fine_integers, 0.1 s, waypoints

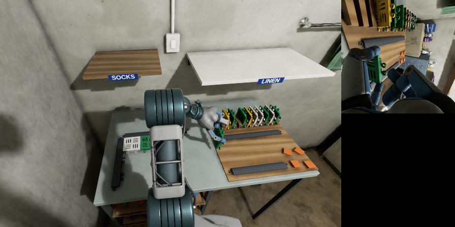R 499 -183 996, -4 -86 -50, -72 -33 61, 34, tips 0 -70 159, -23 0 96, 0 -16 125, -75 0 160. Base. Camera 22 151 1541, 73 -11 -67, -15 -99 0
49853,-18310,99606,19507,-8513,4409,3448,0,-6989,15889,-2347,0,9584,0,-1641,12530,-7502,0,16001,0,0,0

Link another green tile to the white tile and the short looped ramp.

49276,-10819,97743,21815,-9474,3469,2049,0,-5799,15962,-2324,0,9786,0,-1963,12078,-5688,0,16156,22,0,-2
